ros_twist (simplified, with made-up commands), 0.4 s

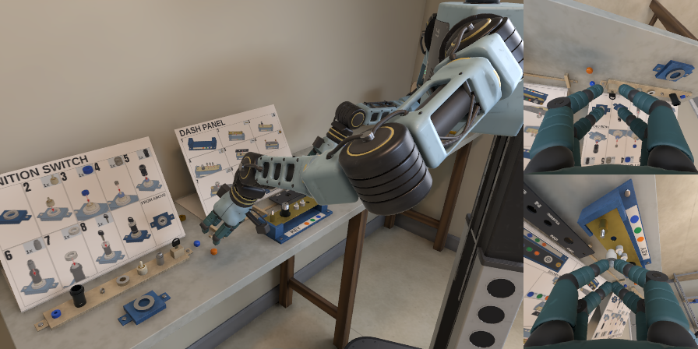R 388 -118 945, 44 29 -85, -56 83 -1, 3, tips 18 -9 130, 19 11 130, -19 7 130, -19 -4 131. L 542 241 952, 52 -14 -84, 26 96 0, 19, tips 19 18 131, 19 -18 131, -19 -17 131, -19 18 131. Base. Camera 231 910 1454, 26 -86 -44, -96 -29 1

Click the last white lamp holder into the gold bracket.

right_twist: {linear: {x: 0.008, y: 0.010, z: -0.056}, angular: {x: -0.01, y: -0.01, z: 0.07}}
right_gripper: {position: 0.000}
right_thumb: {thumb_x: 0.000, thumb_y: 0.000, thumb_z: 0.000}
right_index: {index_x: 0.000, index_y: 0.000, index_z: 0.000}
right_middle: {middle_x: 0.000, middle_y: 0.000, middle_z: 0.000}
right_ring: {ring_x: 0.000, ring_y: 0.000, ring_z: 0.000}
left_twist: {linear: {x: 0.001, y: 0.001, z: -0.001}, angular: {x: 0.00, y: 0.00, z: 0.00}}
left_gripper: {position: 0.019}
left_thumb: {thumb_x: 0.000, thumb_y: 0.000, thumb_z: 0.000}
left_index: {index_x: 0.000, index_y: 0.000, index_z: 0.000}
left_middle: {middle_x: 0.000, middle_y: 0.000, middle_z: 0.000}
left_ring: {ring_x: 0.000, ring_y: 0.000, ring_z: 0.000}
cmd_vel: {linear: {x: 0.000, y: 0.000}, angular: {z: 0.000}}
